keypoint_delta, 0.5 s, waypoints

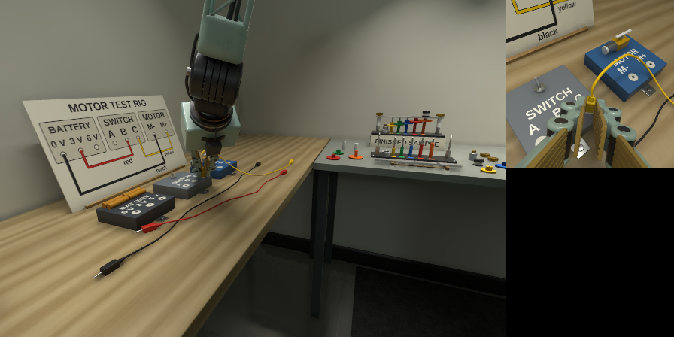R -149 221 732, -25 71 66, 93 -1 36, 12. Camera 283, -1 29 96, 100 2 0

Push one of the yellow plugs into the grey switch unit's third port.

R500501502485503490514504501
